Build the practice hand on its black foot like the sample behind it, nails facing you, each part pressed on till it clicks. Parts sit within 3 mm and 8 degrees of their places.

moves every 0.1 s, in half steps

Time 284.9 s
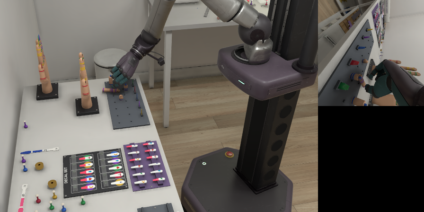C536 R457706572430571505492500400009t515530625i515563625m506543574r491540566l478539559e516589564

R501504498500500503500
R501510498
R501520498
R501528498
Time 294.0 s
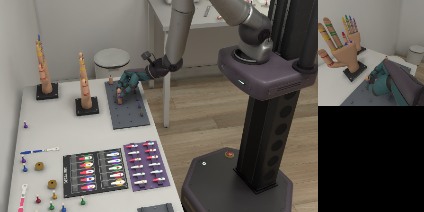C536 R465704552444571457439500579002t516535625i516559625m506545563r490543556l478541551e524585534

hold
Rt500505499i500495499
Rt499500500i499500500
Rt500498500i500502500
R502502501t500496500i500504500
Rt500496500i500505500
Rt500496500i500503500m500500501r500500501
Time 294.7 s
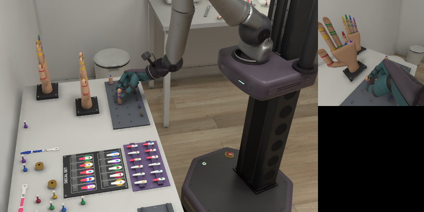C536 R465704552444571457439500579008t516531625i516563626m506545563r490543556l478541551e524586534

Rm500499505r500498503l500499504
Rm500499504r500498506l500499503
Ri499500500m500499507r500499504l501498506
Rm500500505l501499504
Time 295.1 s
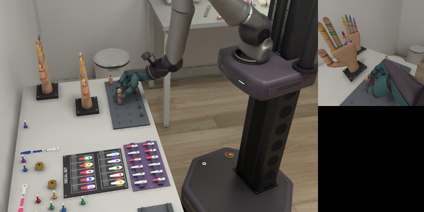C536 R465704552444571457439500579010t516529625i516565626m506543568r490541561l478540555e524586534

Rm500500505r500500502l501499504
hold
Rm500500502r500500502
Rm500500502r500500502l500500501
R502496501r500500502
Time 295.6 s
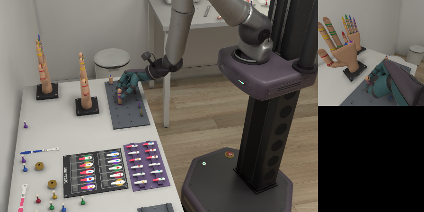C536 R465704552444571457439500579010t516529625i515565626m507543574r490541564l479539559e524586534

R502488501r500500502
R502478501
R502462501
R502450501
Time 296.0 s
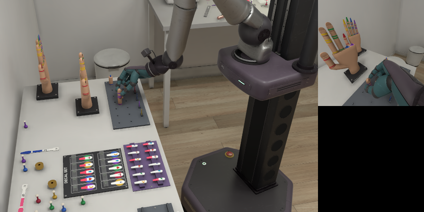C536 R465700552444571457439500579010t516529625i515565626m507543574r490541566l478539560e526583535

R502444501
R500446500
R500462500
hold
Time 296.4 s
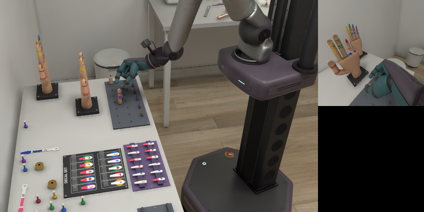C536 R465692552444571457439500579010t516529625i515565626m507543574r490541566l478539560e534575537

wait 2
Rt499500500
Rt499496501i500506501m499500504
Rt499484502i501519502m499503520
Rt500470501i504531501m498524542
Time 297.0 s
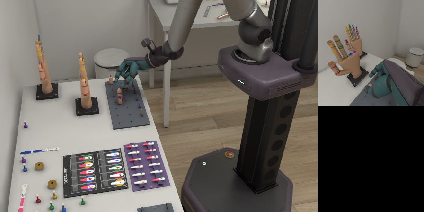C536 R465692552444571457439500579019t515524626i515572627m506543581r490541566l478539560e535574537

Rt500465498i506532498m499555545
Rt501474496i506522496m501551529
Ri505511497m502540508
Rm502518500
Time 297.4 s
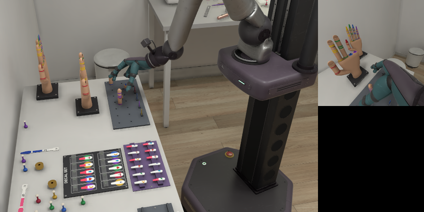C536 R465692552444571457439500579096t515489623i522603625m506597626r490541566l478539560e535574537

hold
hold
R500498503502494497500
R499498502505484494500
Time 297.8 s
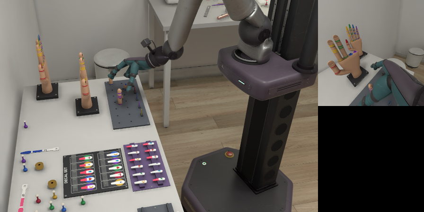C536 R465692552445571457438500579096t515488623i523605625m507606626r490541566l478539560e535574538

R498496503507470490500
R496494502512456487500
R493492502518442486500
R494492501522432484500e509480576
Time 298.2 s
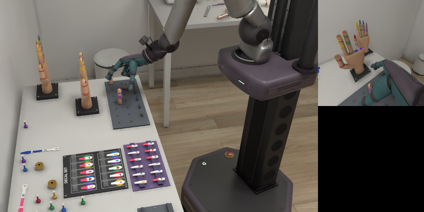C536 R465692552461578451422500562096t515488623i523605625m507606626r490541566l478539560e535571547

R494492501526424485500
R494492501532420487500
R494490501534418491500
R497490500535418496500
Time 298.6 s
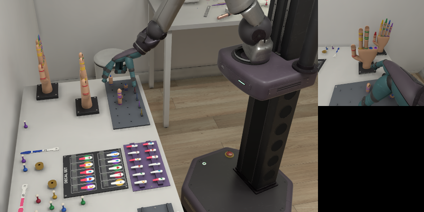C536 R465691551491588454402500520096t515488623i523605625m507606626r490541566l478539560e536569560

R498492499534418501500e496502522
R500494497535418503500
R502494494534418505500
R502494494533418509500
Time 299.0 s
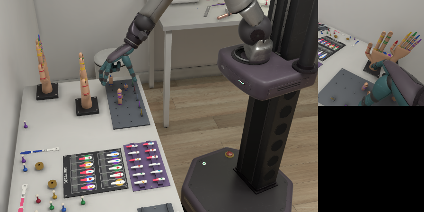C536 R464690552507596473404500472096t515488623i523605625m507606626r490541566l478539560e535570562

R505494494529420514500
R504496495527422517500
R505500496523432519500
R504506498517442517500
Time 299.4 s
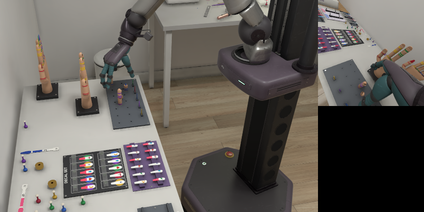C536 R465689551506600494427500432096t515488623i523605625m507606626r490541566l478539560e534571561

R504514498511460513500
R503520500507476508500
R501516498
R501508498502496501500
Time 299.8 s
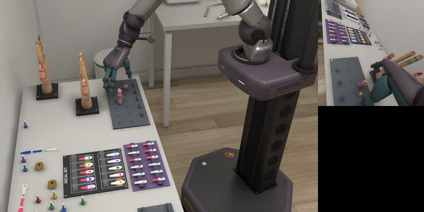C536 R465692551501600500441500419096t515488623i523605625m507606626r490541566l478539560e532572562

hold
hold
hold
R502498501t500511502i500487501m500488500
hold
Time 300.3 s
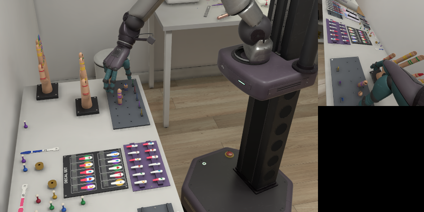C536 R465693551501600500442500419090t515493624i523597626m507600626r490541566l478539560e531573561

Rt500515501i500488500m500489500
Rt500510500i500491500m500489500
Rt499509500i500489500m500489500
Rt499510500i500489500m500488500
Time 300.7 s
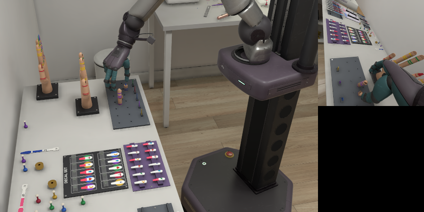C536 R465693551501600500442500419063t515507625i523583626m507586626r490541566l478539560e531573562

Rt500510500i500490500m500488500
Rt500508500i500488500m500488500
Rt500508500i500488500m500487500
Rt500509500m500488500
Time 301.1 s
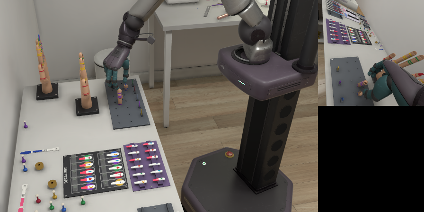C536 R465693551501600500442500419037t515518625i523569626m507570626r490541566l478539560e531573562

Rt500510499i500494499m500494499
Rt500502499i500498499
Rt501505499i500495499m500496499r500500499l500500499
Rt500504500i500498500m500498500r500500501l501500500
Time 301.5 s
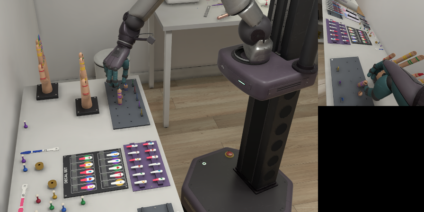C536 R465693551501600500442500419025t515525624i523564625m507564625r490541565l478539559e531573562

Rt500504500
Rt500504500
Ri500499500m500499500r500500499
Ri500500501m500500501r500499500
Rt500503500i500499500m500498500r500500499
Rt499500500i500501500m500501500r500500501
hold
Rt500499500
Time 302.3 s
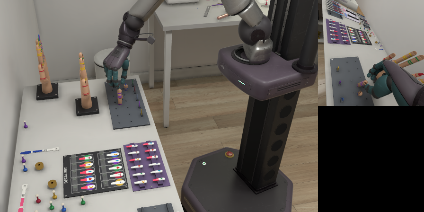C536 R465693551501600500442500419020t515530624i523564625m507564625r490540567l479539560e531573562

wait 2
R500504500499498502500
R498510499
R498518499
R500522500
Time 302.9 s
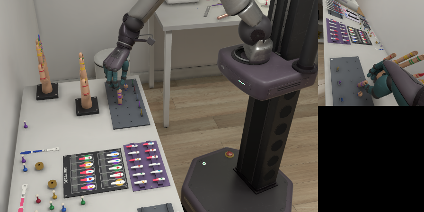C536 R464694551500600500442500418020t515530624i523564625m507564625r490540567l479539560e530574562

R502524501
R502522501
R502518501
R502512501
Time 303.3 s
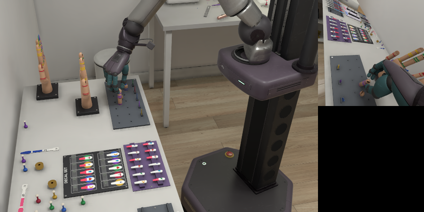C536 R464698551500600500442500418020t515530624i523564625m507564625r490540567l479539560e528576563

hold
hold
hold
Rt500504500i500496500m500495500
hold
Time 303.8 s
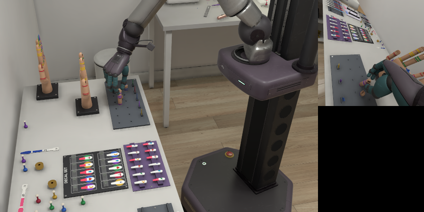C536 R464699551500600500442500418018t515530624i523564625m507563625r490540567l479539560e527576563

Rt500504500i500495500m500495500
Rt500504500i500495500m500495500
Ri500495500m500495500
Rt500499500i500495500m500495500
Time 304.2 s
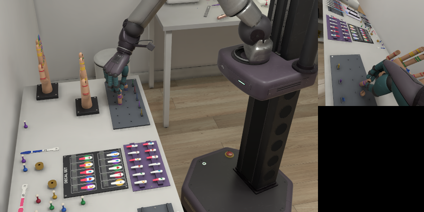C536 R464699551500600500442500418009t515534624i524558626m507557626r490540567l479539560e527576563

Rt500502499i500499499m500499499r500500499
Rt501508498i500498499m499498499r500500498l500500499
Rt501514496i499497498m499498498r500500497l500500497
Rm499496497r500500497
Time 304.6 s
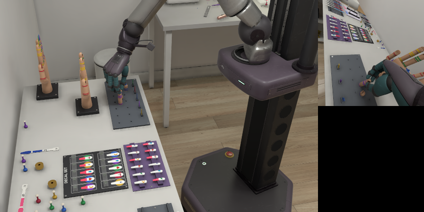C536 R464699551500600500442500418006t515535624i524557625m506556625r490540565l479539558e527576563

Ri499494498m500495498r500500497l501500497
Ri499493498m500494498r500500497l501501497
Rt501509497r500500497
Rr500500497l500500498
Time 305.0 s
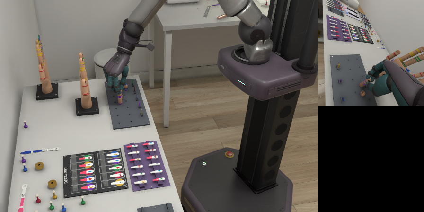C536 R464699551500600500442500418005t515536624i524557625m506556625r490540561l479540555e527576563

Rt501510497r500500497l500500498
hold
hold
R503498500m500496498r500501498l500501499
R503496500
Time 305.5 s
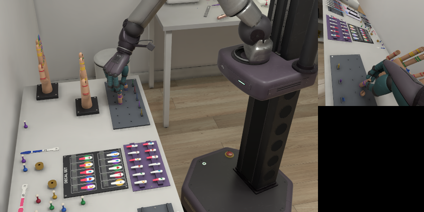C536 R464699551500600500442500418005t515536624i524557625m506556625r491540558l479540552e527576563

R503492500e505494504
R500486500r499501499l500501499e508492503
R500482500
R502476501
